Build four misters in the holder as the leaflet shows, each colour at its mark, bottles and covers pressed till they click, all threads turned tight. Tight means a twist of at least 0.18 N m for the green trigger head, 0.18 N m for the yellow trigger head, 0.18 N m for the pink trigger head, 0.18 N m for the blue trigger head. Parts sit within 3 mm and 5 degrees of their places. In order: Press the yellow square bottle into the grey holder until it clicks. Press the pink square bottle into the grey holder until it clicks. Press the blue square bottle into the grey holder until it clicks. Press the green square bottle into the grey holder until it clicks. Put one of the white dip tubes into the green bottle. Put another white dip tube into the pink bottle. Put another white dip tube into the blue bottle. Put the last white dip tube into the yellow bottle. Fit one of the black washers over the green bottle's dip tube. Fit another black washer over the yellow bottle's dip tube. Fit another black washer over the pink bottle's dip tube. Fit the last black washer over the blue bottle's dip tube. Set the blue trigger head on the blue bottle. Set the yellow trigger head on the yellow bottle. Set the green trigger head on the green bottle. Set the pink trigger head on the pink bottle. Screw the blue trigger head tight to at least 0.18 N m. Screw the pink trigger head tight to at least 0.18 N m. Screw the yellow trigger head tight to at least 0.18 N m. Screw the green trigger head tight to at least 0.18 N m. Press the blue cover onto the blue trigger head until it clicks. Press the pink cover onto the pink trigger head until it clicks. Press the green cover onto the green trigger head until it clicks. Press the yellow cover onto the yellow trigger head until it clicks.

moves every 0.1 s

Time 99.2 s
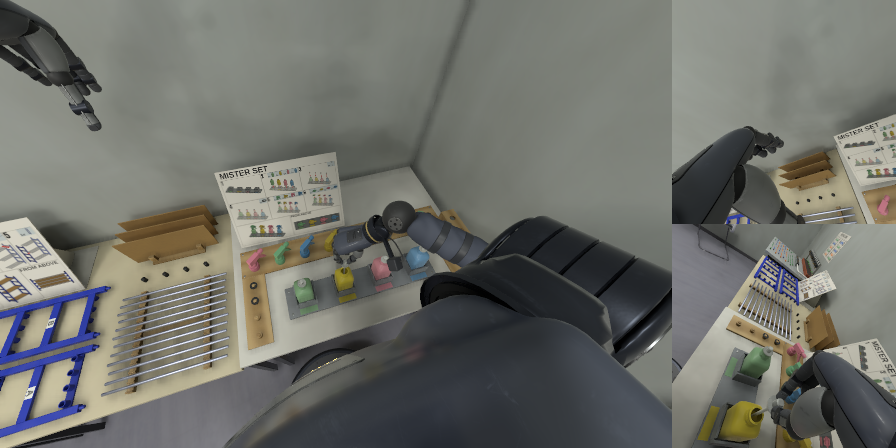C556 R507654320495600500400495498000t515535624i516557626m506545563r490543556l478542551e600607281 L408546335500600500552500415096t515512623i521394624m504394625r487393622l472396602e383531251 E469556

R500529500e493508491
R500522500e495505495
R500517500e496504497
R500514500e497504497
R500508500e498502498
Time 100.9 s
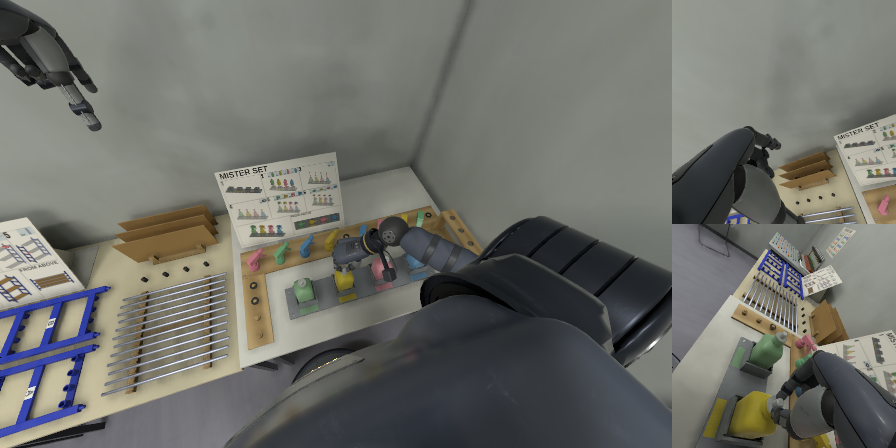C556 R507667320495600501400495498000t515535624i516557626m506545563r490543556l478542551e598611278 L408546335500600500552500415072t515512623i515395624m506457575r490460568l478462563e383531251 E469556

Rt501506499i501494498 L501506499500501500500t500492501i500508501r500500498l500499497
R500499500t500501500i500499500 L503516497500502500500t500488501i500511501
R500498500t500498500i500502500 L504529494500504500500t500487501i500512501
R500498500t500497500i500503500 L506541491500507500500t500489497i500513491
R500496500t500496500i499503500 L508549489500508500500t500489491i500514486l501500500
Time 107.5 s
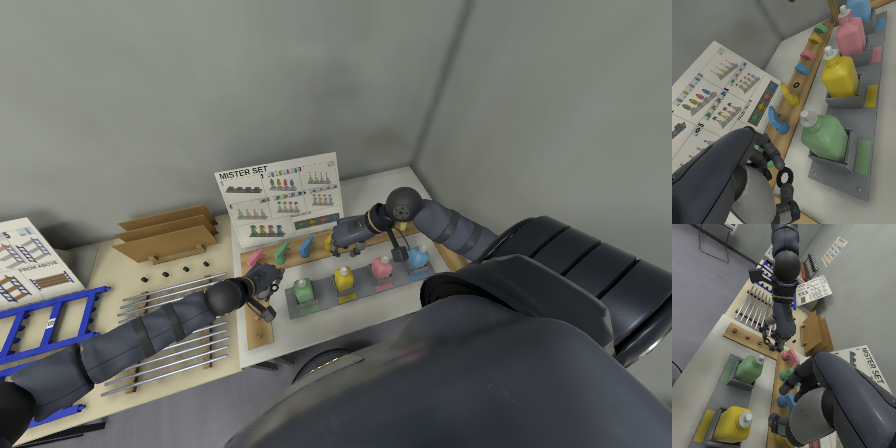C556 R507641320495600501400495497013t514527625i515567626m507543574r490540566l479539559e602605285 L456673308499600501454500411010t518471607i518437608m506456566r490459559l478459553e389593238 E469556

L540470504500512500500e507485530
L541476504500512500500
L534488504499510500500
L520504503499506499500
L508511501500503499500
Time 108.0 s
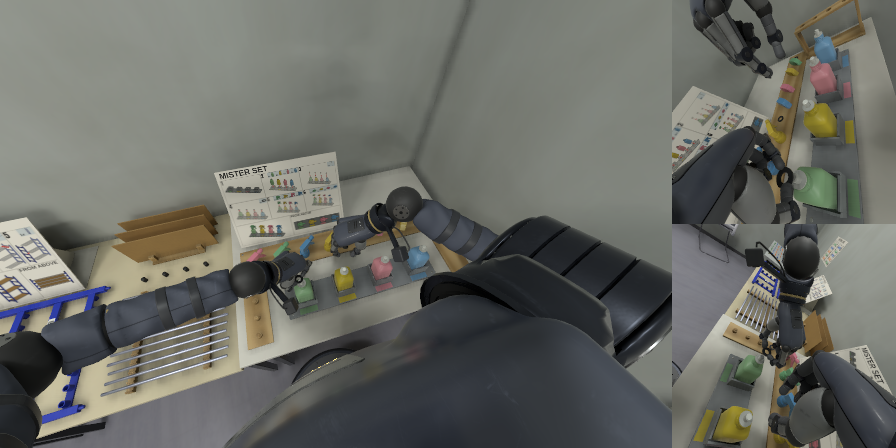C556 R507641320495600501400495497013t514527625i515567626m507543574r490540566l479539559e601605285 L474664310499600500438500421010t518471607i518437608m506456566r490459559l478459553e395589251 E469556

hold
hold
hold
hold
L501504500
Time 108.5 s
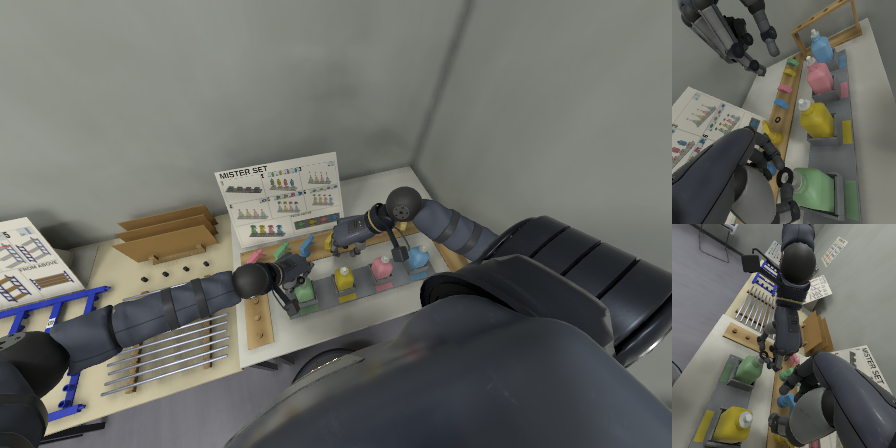C556 R507641320495600501400495497013t514527625i515567626m507543574r490540566l479539559e602605285 L475666311500600500438500422010t518471607i518437608m506456566r490459559l478459553e396590251 E469556

L500507500
L499509500
L499509500
L500508500
L501507500
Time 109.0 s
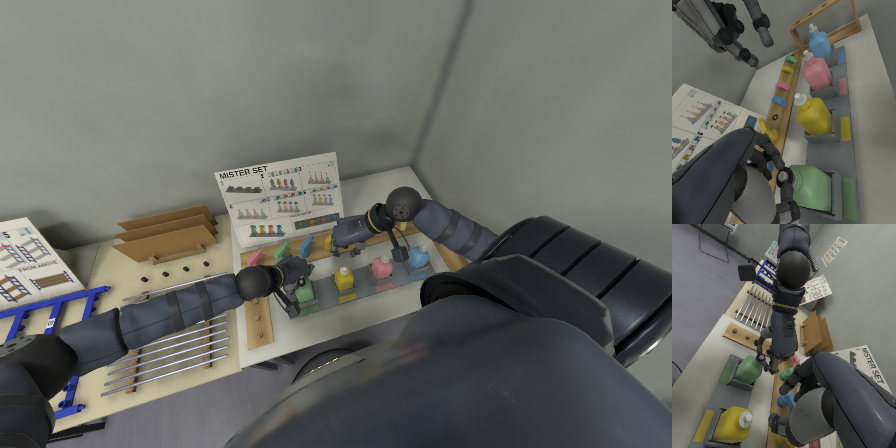C556 R507641320495600501400495497013t514527625i515567626m507543574r490540566l479539559e602605285 L475670311500600500438500422010t518471607i518437608m506456566r490459559l478459553e397592251 E469556

L501504500
hold
L499501500
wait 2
Rt500496501i499505501
Rt500484502i499518502
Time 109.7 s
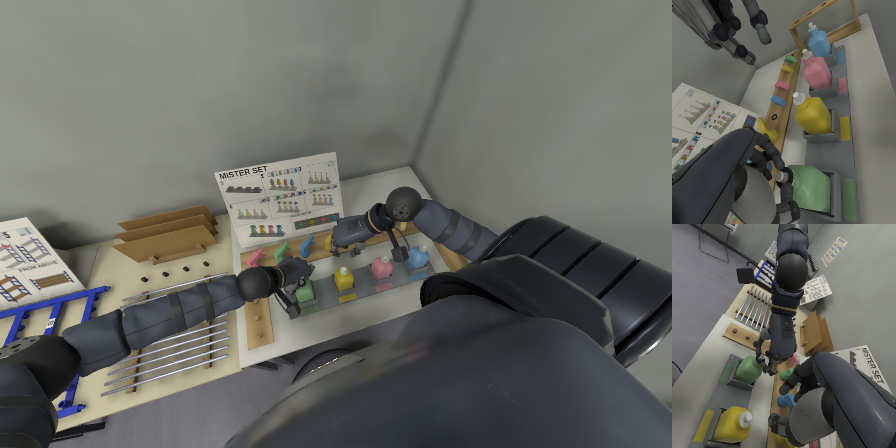C556 R507641320495600501400495497015t514526625i515568626m507543574r490540566l479539559e602605285 L475671311500600501438501422010t518471607i518437608m506456566r490459559l478459553e397592251 E469556

Rt501471501i500530500
Rt501467498i501531497
Rt500476496i501520496
Rt500488497
hold
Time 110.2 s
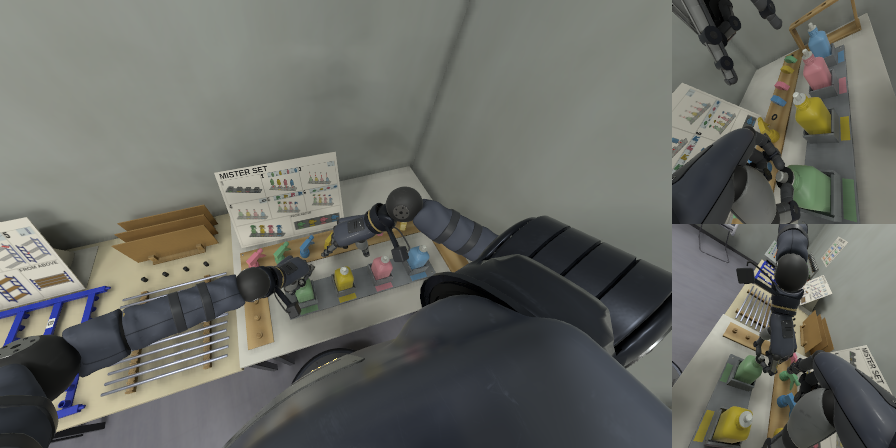C556 R507641320495600501400495497070t515489623i515605624m506543574r490540566l479539559e602605285 L475671311500600501438501422010t518471607i518437608m506456566r490459559l478459553e397592251 E469556

hold
Rt500503501i500496501 L499500500t499499499i501504498
Rt500511501i500488501 Li500501500
Rt500511501i500488501 L500499500t500501500i500499500
R499500500t500511500i500492499 L500496500t500502500i500498500
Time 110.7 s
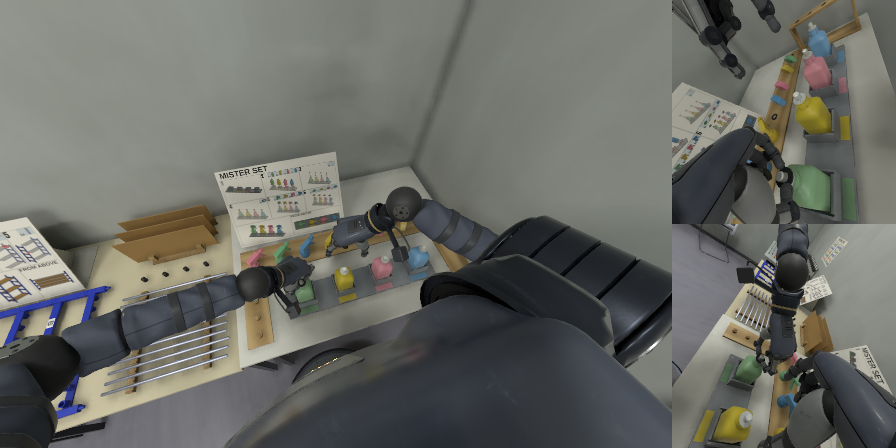C556 R507641320495600501400495497053t515499625i515591626m506543574r490540566l479539559e602605285 L475671311500600500438500422011t518471606i518436608m506456566r490459559l478459553e397592251 E469556

Rt500509495i500491489 L498487500500499500500t500504500i500496500
R498501500t500511489i500489484 L494477500500498500500t499508500i499491500m500500502r500500502l500500502
R492504500t501512483i501490484 L482468500500493500500t499508501i498491500m500501505e482482494
R483509500t501510486i502491491 L469462500500489500500t499505500i499494499m500500505
R471516499500499499500t501507492i501497497 L461461500500487500500m500500505r500500502l500500502
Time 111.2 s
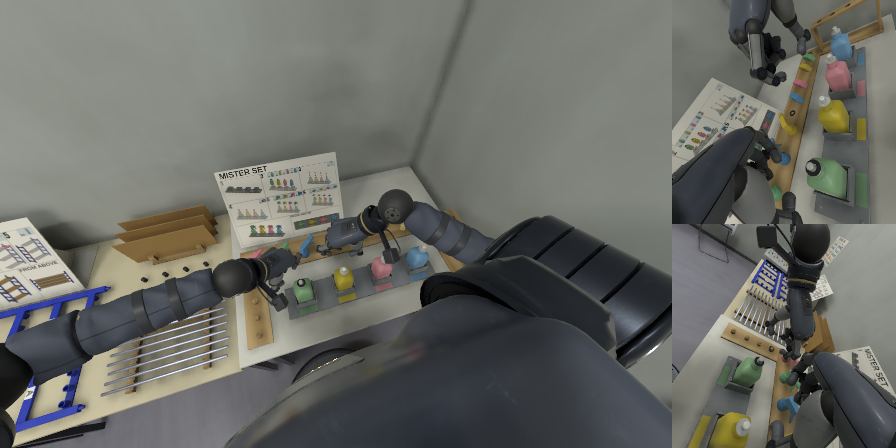C556 R502644320495600500400495497028t516516607i517575608m506543574r490540566l479539559e598608286 L465655311500600501448501415024t517480607i516426608m506456571r490459561l478459555e389585247 E469556

R461521499t500503498i501496500 L459462499499486500500m500500503
R456522499500499499500i500499500 L458463500499485500500r500500502l501502503
R456523499500498499500t500503499i500497499m500500499r500500499l500500499 L458463500500485500500m500500501r500500502l501502503
R456524499t500503500i500499500m500500501r499500500l500500501e457520502 L458463500500485500500r500500502e480474478
R456524499501499500500t500501500i500498500m500501500r499500500l500500501e457517499 L459463500499485500500r500500502
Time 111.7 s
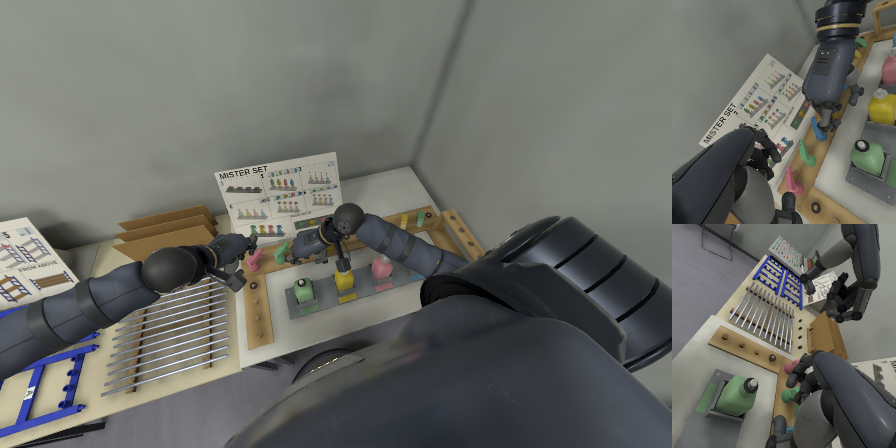C556 R478657319497600500400497494022t516521606i517572607m506543574r490540566l479539559e576620290 L442635311500600501474501404025t516480606i517426607m506456574r490459564l479461559e377573235 E469556

R456523498501499500500t500503499i500496499m500500498r500500498l500500499e458514500 L459463500499486500500
R456523499500499500500t500499500i500499500m499500500r501500500l501500500e458511502 L458463500500486500500r500501501
R456524499500499500500t500501500i500502500m500500501e458508502 L459464500500486500500r500501501
R456524499501498500500t500499501r500500501l500500501e458505502 L461465500500486500500
R456523499501498500500e458502504 L470472500499489500500
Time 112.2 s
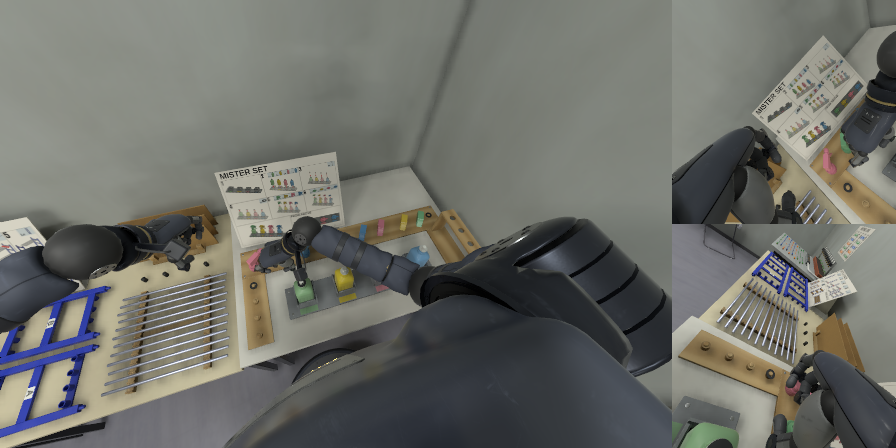C556 R454670319498600500400498491022t516521606i517572607m506544574r490540566l479539560e553625291 L420615310500600501500501400025t516480606i517426607m506456574r490460566l479461559e370561223 E469556

R456523498500499500500e462496514 L480482500499493501500
R457525499500499499500e464490521 L490491501500496501500
R460527501e461490515 L497497501
R464530500500499500500
R470532499
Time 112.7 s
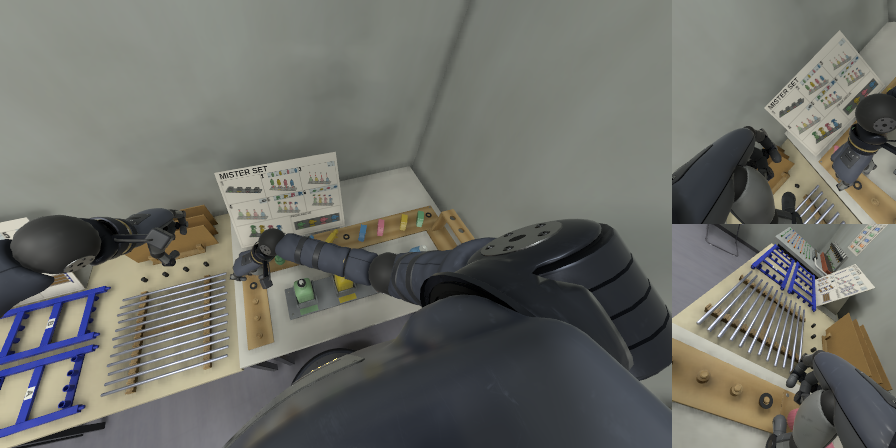C556 R432685318501600500401501488022t516521607i517572607m506544574r490540566l478539560e530621297 L417612310500600500505500400025t516480606i517426607m506456574r490460566l479461559e370558221 E469556

R482528499
R493521499
R499511500
hold
hold
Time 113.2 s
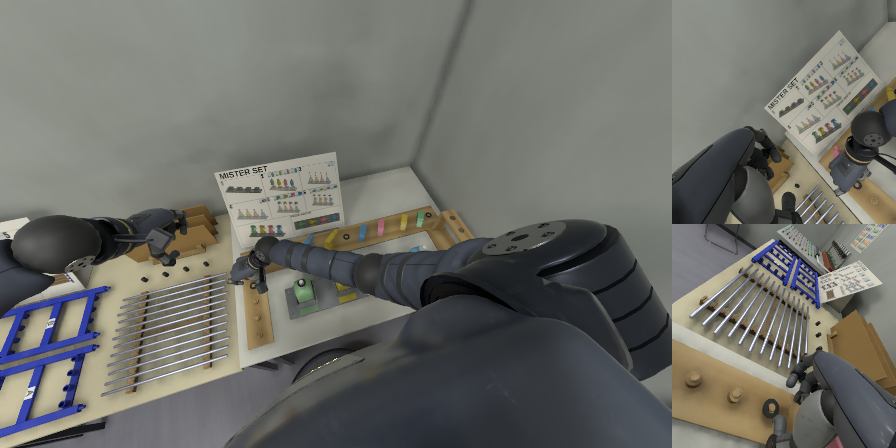C556 R429693318500600500401500488022t516521607i517572607m506544574r490540566l478539560e522620296 L417612311500600500505500400025t516480606i517426607m506456574r490460566l479461559e369558221 E469556

R501501500
hold
R500500500
R500501500
R500509501
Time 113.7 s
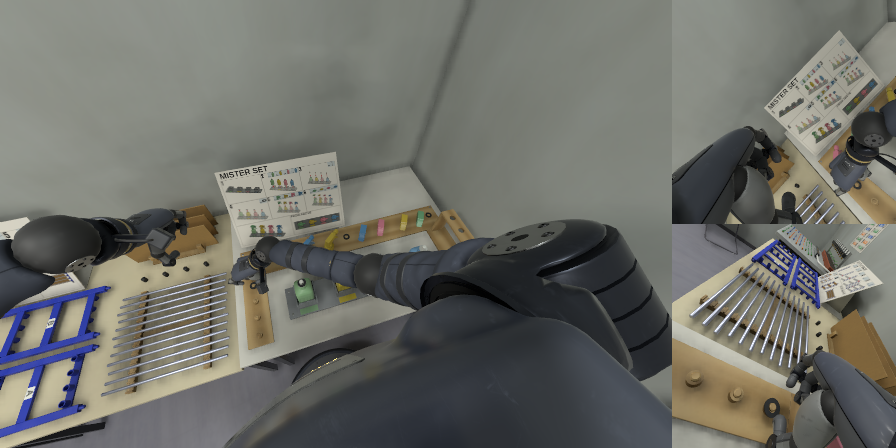C556 R429694318500600500401500489022t516521607i517572607m506544574r490540566l478539560e522620296 L417612311500600500505500400025t516480606i517426607m506456574r490460566l479461559e370558221 E469556

R500518502
R500520502e488494502
R500518501e490494505
R499510501501500500500
hold
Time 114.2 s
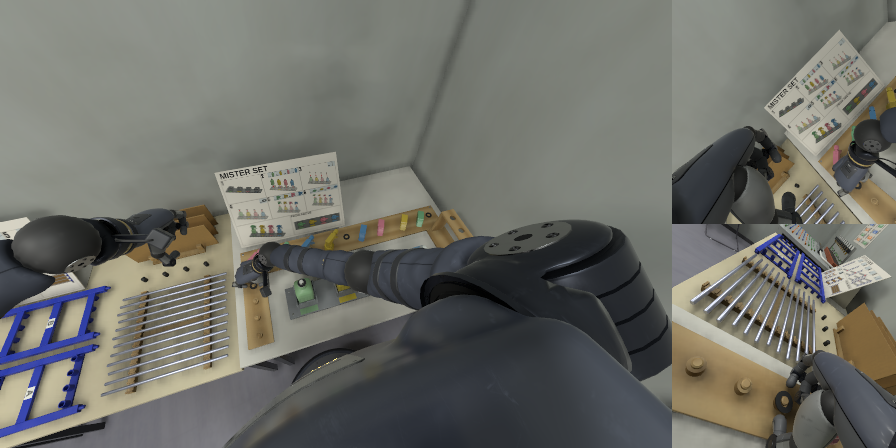C556 R429702319500600500401500488022t516521607i517572607m506544574r490540566l478539560e517617297 L417612311500600500505500400025t516480606i517426607m506456574r490460566l479461559e370558221 E469556

hold
hold
Rt501504500i500496501
Rt501505500
Ri501495500
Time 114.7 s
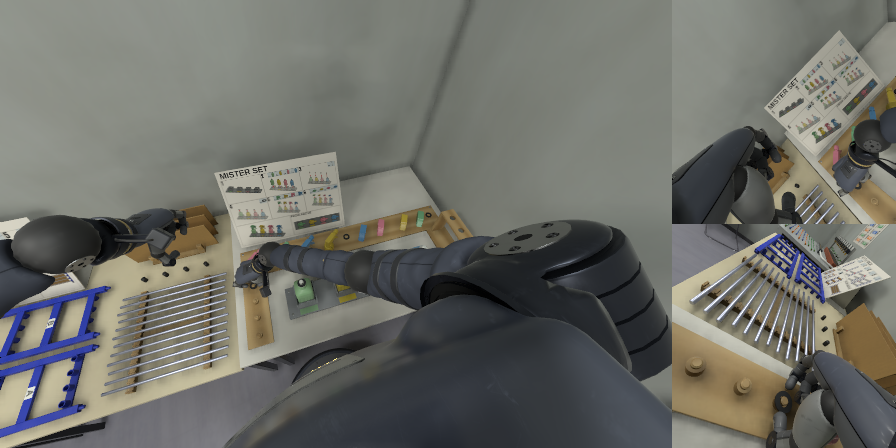C556 R429702319500600500401500488017t517525607i517569608m506544574r490540566l478539560e517617297 L417612311500600500505500400025t516480606i517426607m506456574r490460566l479461559e370558221 E469556

Rt500503500i501495500
Ri501495500
Rt500502500i500495500
Rt500502500i500495500
Rt500501500i500499500
